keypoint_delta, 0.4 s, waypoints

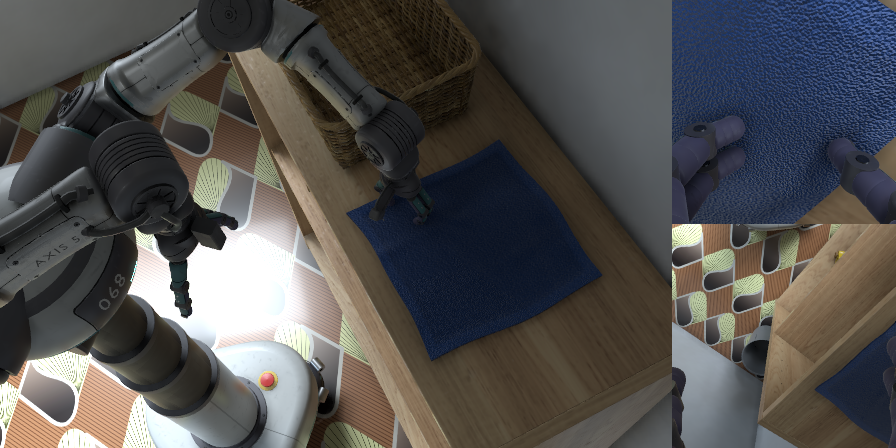R -217 612 289, 0 100 0, 33 0 94, 83, tips 0 -50 96, 8 49 97, -8 49 97. L -23 852 469, 5 100 -2, -82 5 56, 36, tips 0 25 97, 8 -22 97, -8 -22 97. Camera 1871, -12 88 46, 99 14 0

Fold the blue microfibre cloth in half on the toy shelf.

R500500500 L493469440527500510513496506t500498500i500500500m500500500
